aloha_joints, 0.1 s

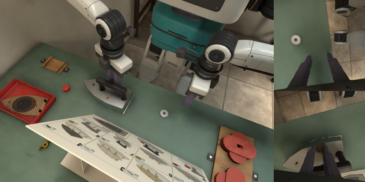R joints 98 34 -104 114 -91 79 -86, 402 -117 55, 4 -1 -100, 26 97 0, 20. L joints 98 44 -105 133 -92 80 6, 310 148 53, 0 0 -100, -99 -13 0, 46. Torso joints 316. Base. Camera 666 118 580, -46 -24 -86, -52 85 4
[1.706, 0.764, -1.825, 2.328, -1.609, 1.390, 0.110, 0.36, 1.702, 0.595, -1.810, 1.993, -1.583, 1.381, -1.493, 0.16, 0.316, 0.000, 0.000, 0.000]

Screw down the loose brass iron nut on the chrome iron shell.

[1.708, 0.764, -1.823, 2.328, -1.607, 1.391, 0.110, 0.36, 1.705, 0.622, -1.812, 2.007, -1.583, 1.362, -1.976, 0.20, 0.315, 0.000, 0.000, 0.000]
